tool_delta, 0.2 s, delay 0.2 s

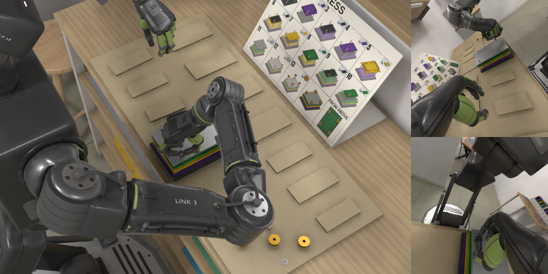R -64 1106 739, -1 100 0, -99 -1 -12, 4, tips 17 33 106, 18 59 108, 7 44 69, -10 41 61, -22 40 56. L -135 1062 1060, 1 100 0, -72 1 70, 30, tips 15 -25 125, 24 -69 126, 6 -70 126, -10 -40 66, -21 -39 60. Base. Camera 1191, 0 81 58, 100 0 0

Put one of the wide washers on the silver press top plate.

R500500502500500500498t500502499i501496498m500500500r500501499l501501499 L500500500500500500499t500499499i500500500m500500500l500500500 B500500500
